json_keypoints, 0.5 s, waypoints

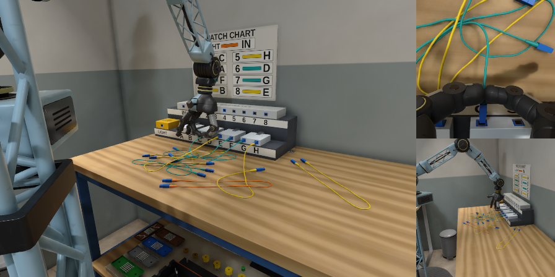R 641 -445 60, -1 13 -99, 76 64 7, 0, tips 0 -12 158, 30 99 174, 0 7 161, -30 99 174. Base. Camera -366 -271 347, 94 -19 -28, -21 -98 -4
{"arm": {"points": [643.2, -461.0, 179.0, 633.9, -451.5, 59.3, 649.1, -438.7, 60.8], "thumb": [0.0, -12.5, 158.3], "index": [30.3, 99.1, 174.1], "middle": [0.0, 7.2, 160.8], "ring": [-30.3, 98.9, 173.8]}, "base": [0.0, 0.0, 0.000]}

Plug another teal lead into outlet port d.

{"arm": {"points": [653.1, -474.1, 178.2, 643.9, -464.7, 58.5, 659.1, -451.9, 60.0], "thumb": [0.0, 4.5, 146.2], "index": [30.3, 94.8, 175.8], "middle": [0.0, -20.8, 138.8], "ring": [-30.3, 94.9, 175.5]}}
